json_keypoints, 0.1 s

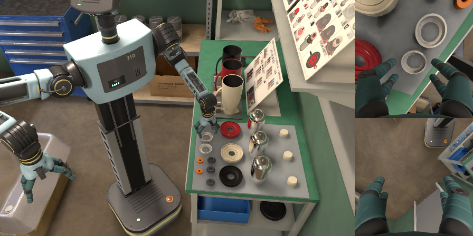R 381 -418 495, 0 0 -100, 0 100 0, 112, tips 19 -66 131, 19 66 131, -19 66 131, -19 -66 131. L 229 345 60, 0 0 -100, -28 -96 0, 68, tips 19 42 131, 19 -42 131, -19 -42 131, -19 42 131. Base. Camera 1029 -362 1284, -58 38 -72, 58 81 -4
{"right": {"points": [381.0, -418.6, 615.4, 380.7, -484.3, 495.3, 380.7, -352.6, 495.5], "thumb": [18.6, -65.9, 131.2], "index": [18.6, 65.7, 131.2], "middle": [-18.6, 65.7, 131.2], "ring": [-18.6, -65.7, 131.2]}, "left": {"points": [228.5, 344.7, 179.5, 216.2, 302.6, 59.5, 241.1, 386.8, 59.5], "thumb": [18.9, 41.8, 130.5], "index": [18.6, -42.2, 130.7], "middle": [-18.6, -41.9, 130.8], "ring": [-18.6, 42.2, 130.7]}, "base": [0.0, 0.0, 0.000]}

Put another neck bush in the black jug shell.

{"right": {"points": [381.2, -418.6, 615.3, 381.0, -484.3, 495.2, 381.0, -352.6, 495.4]}, "left": {"points": [228.2, 345.0, 174.4, 216.2, 302.8, 54.4, 240.5, 387.4, 54.5], "thumb": [18.9, 41.9, 130.5], "index": [18.6, -42.5, 130.7], "middle": [-18.6, -42.2, 130.8], "ring": [-18.6, 42.4, 130.8]}}
